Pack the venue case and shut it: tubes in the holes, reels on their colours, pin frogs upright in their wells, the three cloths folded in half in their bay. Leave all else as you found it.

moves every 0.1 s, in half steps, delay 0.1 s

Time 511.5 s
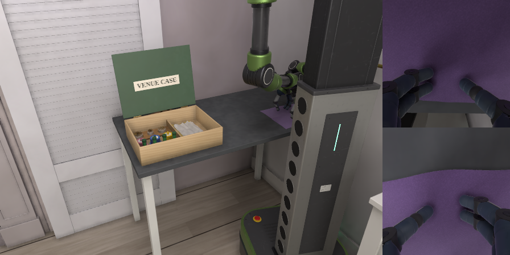C528 R628674638500600500594500534036t500473646i512526647m488526647e671589568 L642674601500600500594500534035t500527645i512474647m488474647e566590538

Rt500525490i500482494m500481494 Lt500478490i500520493m500519493
Rt500531484i500477490m500472489 Lt500471484i500528488m500524489
Rt500523488 Lt500477488i500521492m500520492
Rt500512495i500488496m500486495 Lt500489495i500512496m500511496
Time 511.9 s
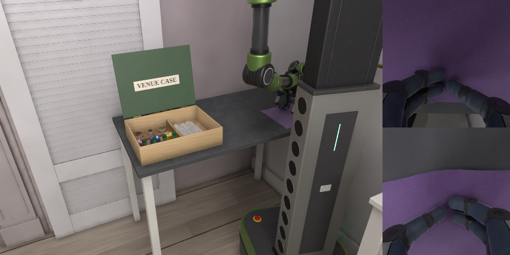C528 R628675638500600500594500534000t500497638i512508642m488509642e671589568 L642675601500600500594500534000t500503637i512493641m488493641e566590538

Rt500484509i500510506m500510506 Lt500513508i500491505m500491505
Rt500484509 Lt500515509i500489506m500489506
Rt500485508 L499500498t500514508
Rm500506502
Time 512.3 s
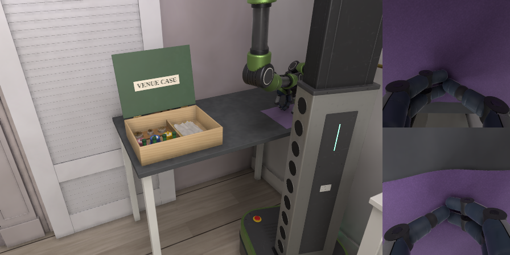C528 R628675638500600500594500534000t500492642i512509645m488509645e671589567 L642674601501600500594500534000t500508642i512491644m488490644e566590538

Rt500496502i500505502m500505502
R500500500t500495502m500505502 L500500500
R499500498i500504502 Lt500503501
Rt500495501i500504501m500505501 Li500497501m500498501
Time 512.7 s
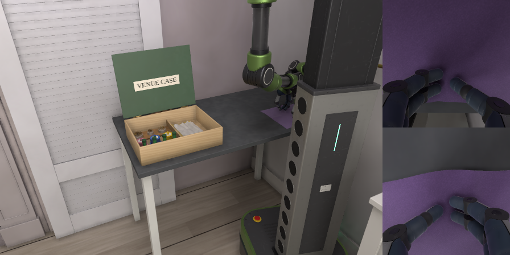C528 R628674638500600500594500534009t500487645i512513646m488513646e671589568 L642674601501600500594499534010t500514645i512487646m488486646e566590538

Rt500495501i500504501m500504501 L499500498t500503501
Lt500503501
Rt500496501
Li500498501
R503498498 L501496497
R506494499t500497501 L503492498
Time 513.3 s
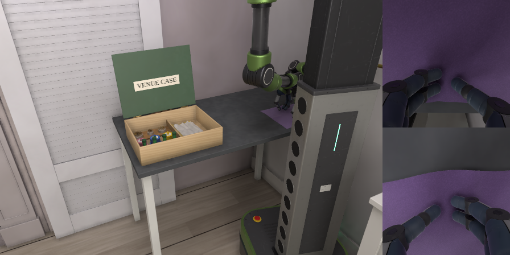C528 R628674638500600500594500534014t500484645i512515647m488515647e671589568 L642674601501600500594499534012t500515645i512486647m488486647e566590538

R507492500 L503490498
R504490500t500501500i500499500m500499500 L503490498t500499500i500501500
Rt500503499i500498499m500498499 L501492497m500501500
Li500501499
